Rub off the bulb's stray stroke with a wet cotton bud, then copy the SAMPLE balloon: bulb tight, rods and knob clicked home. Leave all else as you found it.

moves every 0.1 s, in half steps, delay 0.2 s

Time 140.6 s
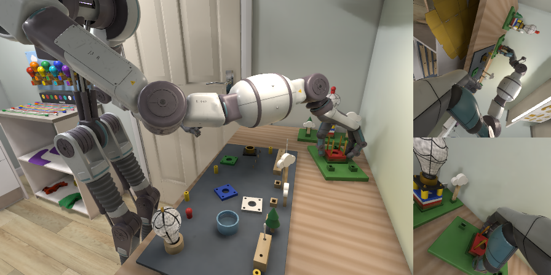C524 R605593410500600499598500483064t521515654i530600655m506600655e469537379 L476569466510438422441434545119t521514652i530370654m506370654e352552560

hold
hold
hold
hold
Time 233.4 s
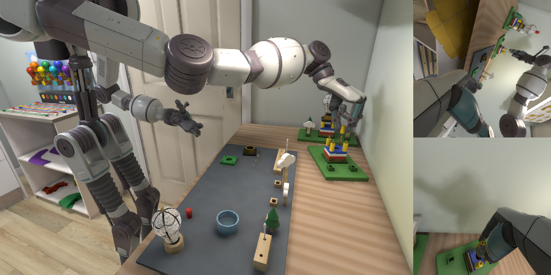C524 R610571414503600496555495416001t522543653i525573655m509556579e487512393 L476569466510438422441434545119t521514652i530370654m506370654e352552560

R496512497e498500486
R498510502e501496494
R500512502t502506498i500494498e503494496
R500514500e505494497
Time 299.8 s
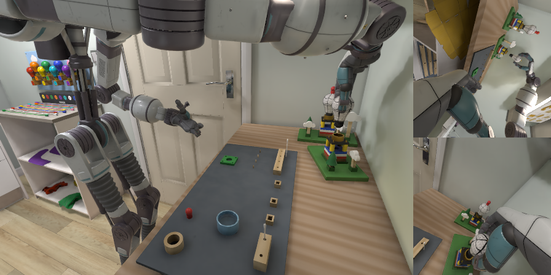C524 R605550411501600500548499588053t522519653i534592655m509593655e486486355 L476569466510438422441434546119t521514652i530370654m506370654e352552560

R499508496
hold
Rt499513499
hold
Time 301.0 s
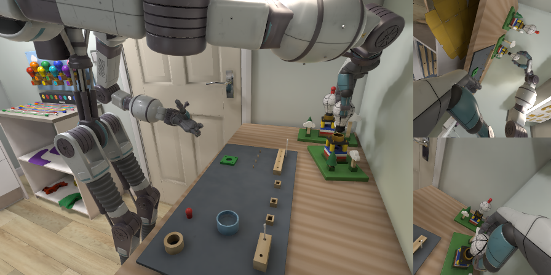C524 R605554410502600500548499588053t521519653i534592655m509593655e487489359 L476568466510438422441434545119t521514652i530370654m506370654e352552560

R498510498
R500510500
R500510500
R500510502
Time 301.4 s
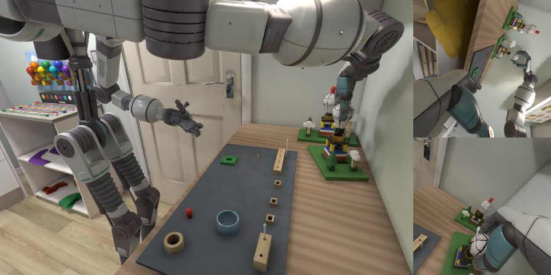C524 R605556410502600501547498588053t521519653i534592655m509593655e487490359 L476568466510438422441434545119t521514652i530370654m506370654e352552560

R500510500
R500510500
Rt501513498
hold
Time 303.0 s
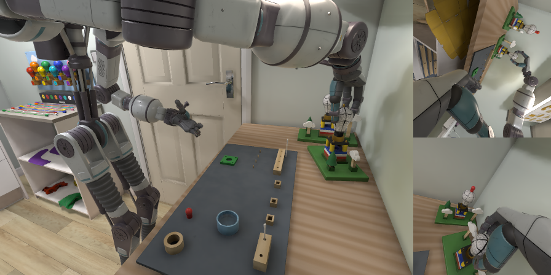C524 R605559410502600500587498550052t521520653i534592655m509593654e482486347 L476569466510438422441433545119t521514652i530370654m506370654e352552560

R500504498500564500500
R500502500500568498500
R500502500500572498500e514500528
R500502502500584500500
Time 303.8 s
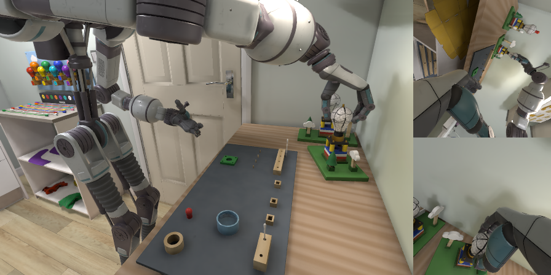C524 R605559410503600502585499447052t522520653i534592655m509593654e487485355 L476568466510438422441434545119t521514652i530370654m506370654e352552560

R502500502498602502500
R500500500498586502500
R498500502498562502500
R498500502498538502500
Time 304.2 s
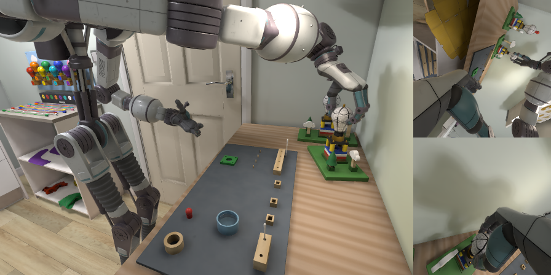C524 R605559410503600502526501403052t522520653i534592655m509593654e494488380 L476568466510438422441434546119t521514652i530370654m506370654e352553560

hold
R498500500498504500500
hold
hold
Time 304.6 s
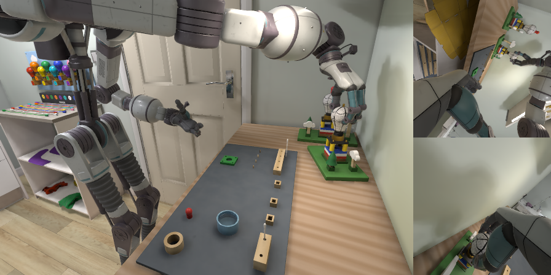C524 R605559410502600501503501400052t522520653i534592655m509593654e496487397 L476568466510438422441434546119t521514652i530370654m506370654e352553560

Rt500507499i500497499m500496499
Rt500501500i500499500m500499500
Rt500499500i500501500m500501500
hold
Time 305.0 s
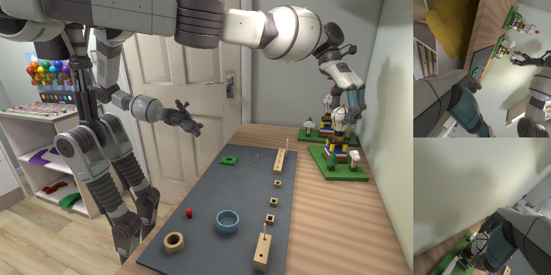C524 R605559410502600501503500400052t522519653i534592654m509593654e496488396 L476568466510438422441434545119t521514652i530370654m506370654e352553560

Rt500499500i500501500m500501500
Ri500501500m500501500
Rt500496500i500505500m500505500
Rt500493500i500509500m500508500
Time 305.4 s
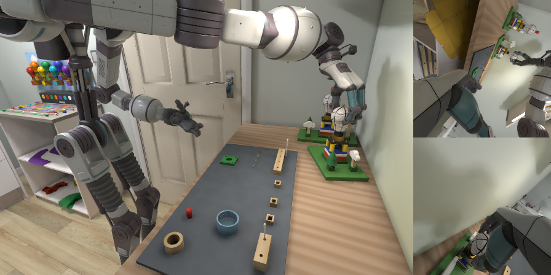C524 R605559410502600500503500400056t522517653i534594655m509594655e496488396 L476568466510438422441434545119t521514652i530370654m506370654e352552560

Rt500495500
Rt500499500
hold
hold
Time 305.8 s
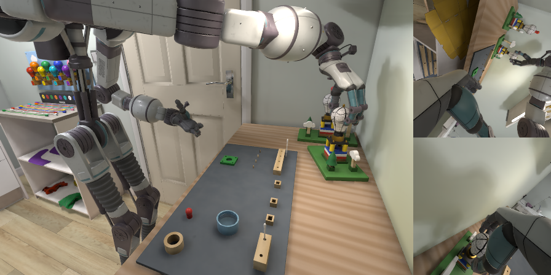C524 R605559410502600500503500400069t522512653i534602655m509602655e496488396 L476568466510438422441434545119t521514652i530370654m506370654e352552560

R500500500500494502500e501492496
R500498500500482502500
R502496498498462502500
R501502496500436502500
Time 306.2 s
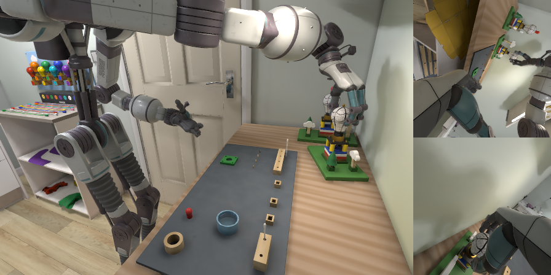C524 R605559410502600500506500400069t522513653i534603655m509602655e496487396 L476568466510438422441434546119t521514652i530370654m506370654e352552560

R500502498500416502500e478496368
R499500496502402500500t499500500
R498500500502392500500e462486364
R498498500502388500500
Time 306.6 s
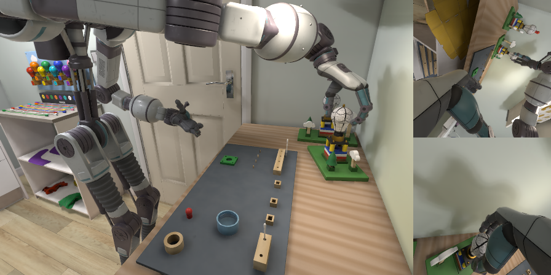C524 R605559410500600499552499415069t522513653i534603655m509602655e494487378 L476569466510438422441433545119t521514652i530370654m506370654e352552560

R498496502504390501500e457488397
R498502500504402501500
R500500498504414499500e477484446
R500500498504424501500
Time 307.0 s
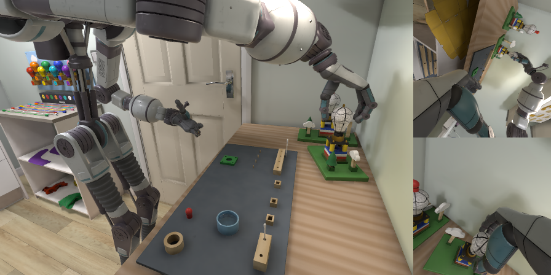C524 R605559410500600498597500476069t521513653i534603655m509602655e487484354 L476568466510438422441433545119t521514652i530370654m506370654e352552560

R502496498504432501500
R502498500504438501500
R502498500504440499500
R502496500502440498500
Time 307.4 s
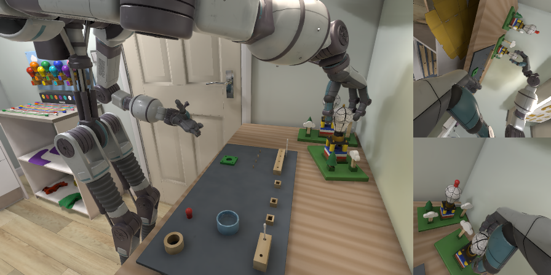C524 R605560410500600499596500528069t521513653i534603655m509602655e483482347 L476568466510438422441433545119t521514652i530370654m506370654e352552560

R502500500502440500500
R504498503502438500500e516524543
R502500500502438500500
R502498500500446500500
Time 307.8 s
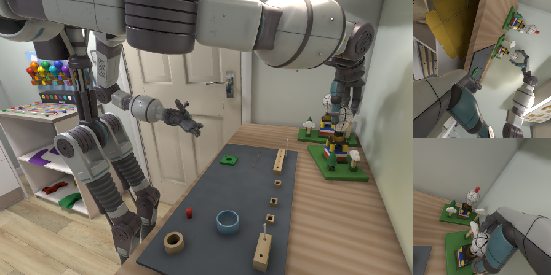C524 R605559410501600500575500566069t521513653i534603655m509602655e483488349 L476568466510438422441434545119t521514652i530370654m506370654e352552560

R500500500500462502500
R500500500500478502500
hold
hold
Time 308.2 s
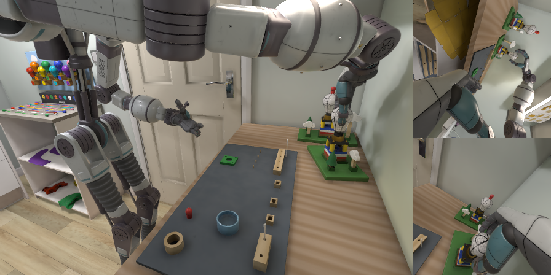C524 R605559410501600500549499587069t521513653i534603655m509602655e487491359 L476568466510438422441434545119t521514652i530370654m506370654e352552560

hold
hold
Rt500504500i500497500m500496500
Rt500505500i500495500m500495500
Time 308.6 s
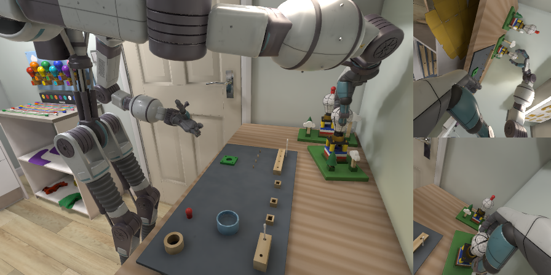C524 R605559410501600500547500588069t521513653i534603655m509602655e488491361 L476568466510438422441434545119t521514652i530370654m506370654e352552560

Rt500505500m500495500
Rt500504500i500495500m500495500
Rt500504500i500495500m500495500
Rt500504500i500495500m500495500
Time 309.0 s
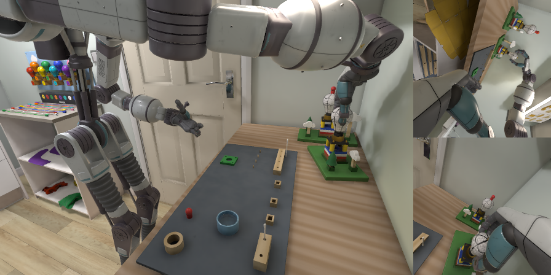C524 R605559410500600500547500588059t521518653i534598655m509597655e488491361 L476568466510438422441434545119t521514652i530370654m506370654e352552560

Rt500499500i500495500m500499500
Rt500502500i500499500m500499500
Rt501507499i499498499m500497499
Rt501513498i499497499m500495498
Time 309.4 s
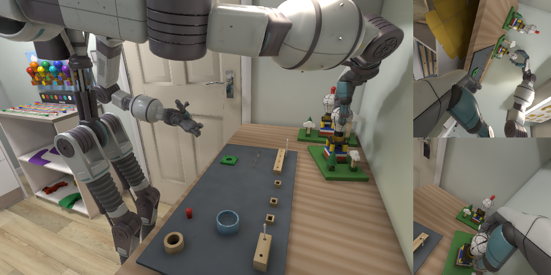C524 R605559410500600500547500588055t521518653i534593655m509594655e488491361 L476568466510438422441434545119t521514652i530370654m506370654e352552560

R500502500500508500500i499495499m500494498
R500504500500520500500t500512499i500493500m500493499
R500504500498536500500
R498504498500552500500e478484440
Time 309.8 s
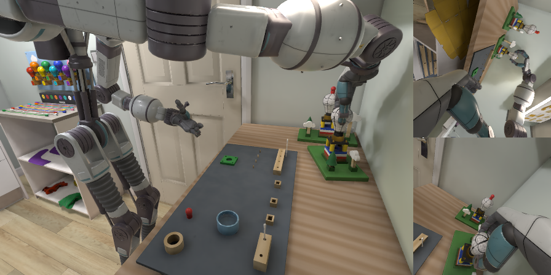C524 R605559410500600500551500586053t521521653i534594654m509594654e488491361 L476568466510438422441434546119t521514652i530370654m506370654e352552560

R498506498500562498500t501512499i499495499
R498506498500562498500
R498506500500560500500e488490468
R500504500500560500500e488508482
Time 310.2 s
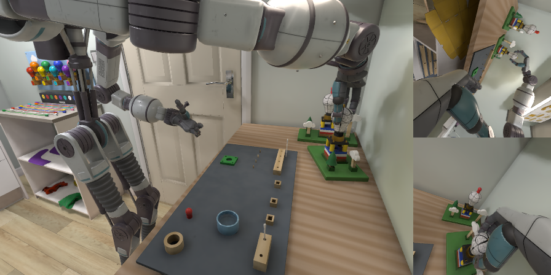C524 R605559410501600500579500562052t521520653i534593655m509593655e484488351 L476568466510438422441434545119t521514652i530370654m506370654e352552560

R500504500500562498500
R502502500500566498500
R500502500500570500500
R500502500498574500500
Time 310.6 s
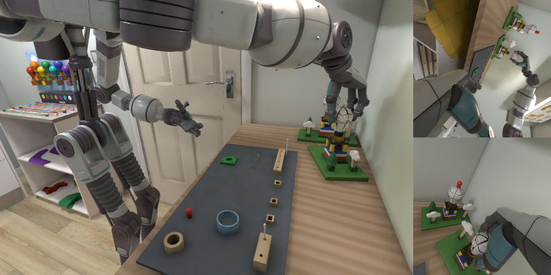C524 R605560410501600500597499523052t521521653i534593655m509593655e482487346 L476568466510438422441434545119t521514652i530370654m506370654e352552560

R502502500498586500500e524502548
R502502500498598500500
R502502500496606499500e539504596
R502500500496610499500
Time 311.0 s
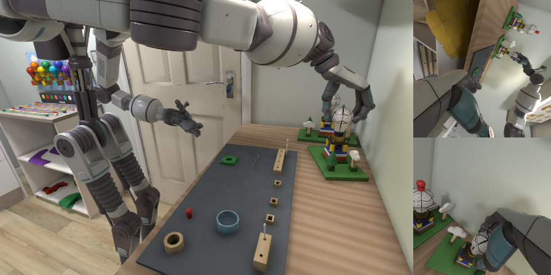C524 R605560410500600502594500466052t521521653i534593655m509593655e484487351 L476568466510438422441434545119t521514652i530370654m506370654e352552560

R502500502496608501500
R502500502496600501500e535502646
R500500500496588501500
R500498500496568501500
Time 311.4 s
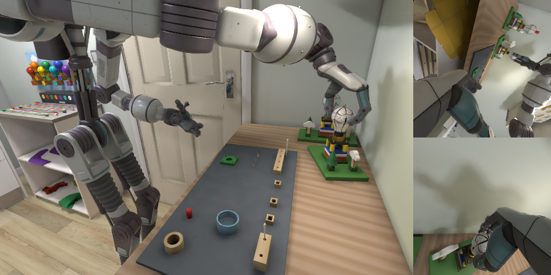C524 R605560410501600502545501411052t521521653i534593655m509593655e492489373 L476568466510438422441434546119t521514652i530370654m506370654e352553560

R498500502496546501500
R498498500496522499500
hold
hold
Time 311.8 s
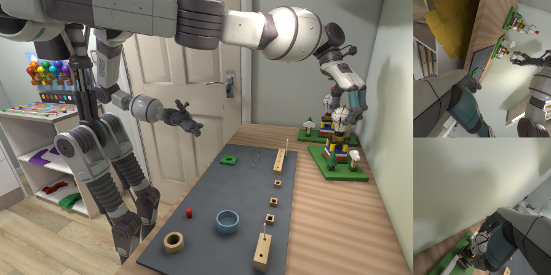C524 R605560410501600501503501400052t521521653i534593655m509593655e496488398 L476568466510438422441434546119t521514652i530370654m506370654e352553560

hold
Rt502512498
Rt502508499i499496500m500496499
Rt500502500i500499500m500499500
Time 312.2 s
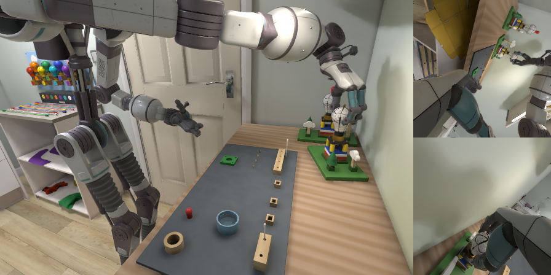C524 R605560410501600500503500400052t521521653i534593655m509593655e496488399 L476568466510438422441434545119t521514652i530370654m506370654e352552560

Rt499500500i500501500m500501500
Rt499499500
Ri500501500m500501500
Rt500499500i500501500m500501500
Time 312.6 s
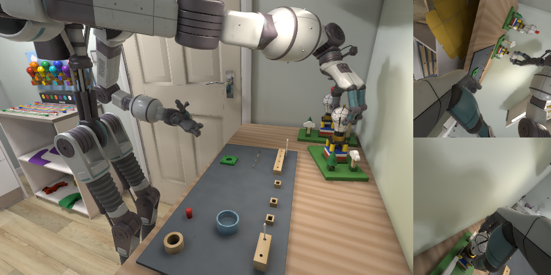C524 R605560410501600500503500400054t521519653i534594655m509594655e496488400 L476568466510438422441434545119t521514652i530370654m506370654e352552560

Rt500497500i500504500m500503500
Rt500493500i500507500m500508500
Rt501494500i500507500
Rt501497500
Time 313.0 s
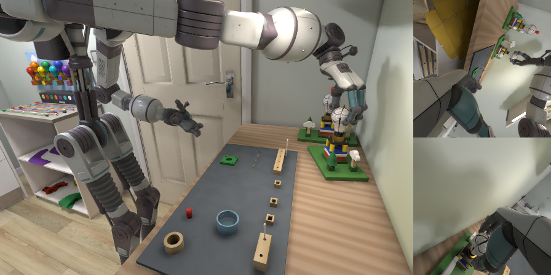C524 R605560410501600500503500400059t521517653i534597655m509597655e496488400 L476568466510438422441434545119t521514652i530370654m506370654e352552560

hold
Rt500501500
R500500500500498500500
R500500500500486500500
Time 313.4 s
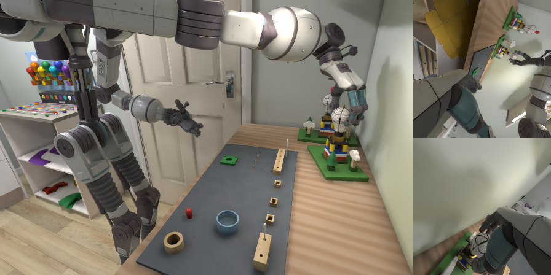C524 R605560410501600500503500400069t521513653i534603655m509603655e496488400 L476568466510438422441434545119t521514652i530370654m506370654e352552560

R500498500500468500500
R500500498502444500500e488502393
R499500496502424500500
R497500495502408500500
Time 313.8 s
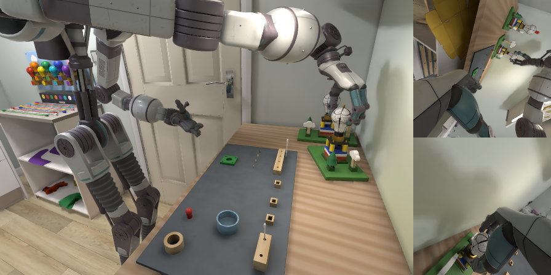C524 R605560410501600499518499402069t521513653i534603655m509603655e496489393 L476569466510438422441434546119t521514652i530370654m506370654e352552560

R496502499502396502500e464494362
R498502500502390500500
R498500500502390500500e459488389
R498500500502396500500
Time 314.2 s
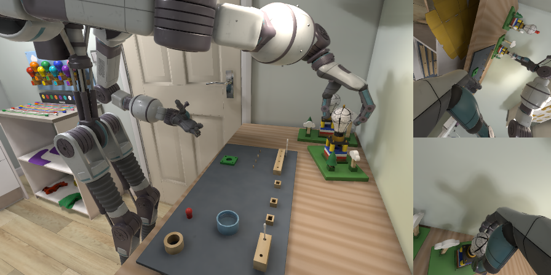C524 R605560410500600499576499435069t521513653i534603655m509603655e490488367 L476569466510438422441433545119t521514652i530370654m506370654e352552560

R500496500504410499500e474482438
R500502498504420501500
R502500498504428501500
R502500498504436501500e492504487
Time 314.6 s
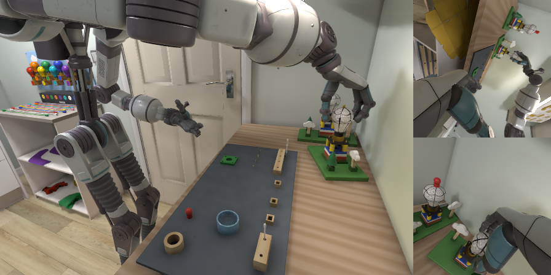C524 R605560410500600498600500499069t521513653i534603655m509603655e484486349 L476568466510438422441433545119t521514652i530370654m506370654e352552560

R502500500504440499500
R502496500502440498500
R502500500502440500500
R502500500502440502500
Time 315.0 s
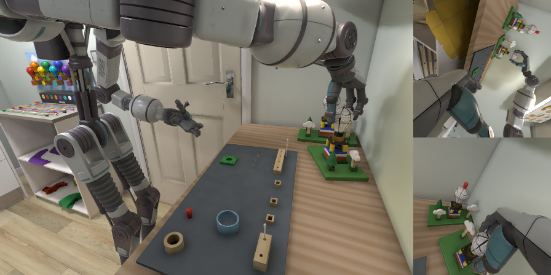C524 R605560410501600499590499544069t521513653i534603655m509603655e482486346 L476568466510438422441434545119t521514652i530370654m506370654e352552560

R502500500502438502500
R502498500500438500500
R502500500500454500500
R500500500500474500500
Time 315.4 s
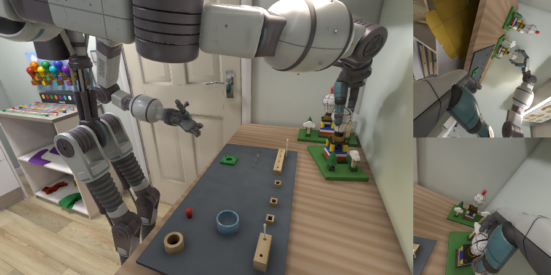C524 R605559410501600500562500578069t521513653i534603655m509603655e484491353 L476568466510438422441434545119t521514652i530370654m506370654e352552560

R500500500500488500500
hold
hold
hold
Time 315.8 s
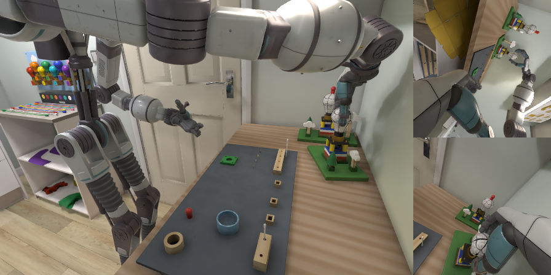C524 R605560410501600500547499588069t521513653i534603655m509603655e487492361 L476568466510438422441434546119t521514652i530370654m506370654e352552560

Rt500502500i500498500m500498500
Rt500505500i500495500m500495500
Rm500494500
Rt500504500i500495500m500494500
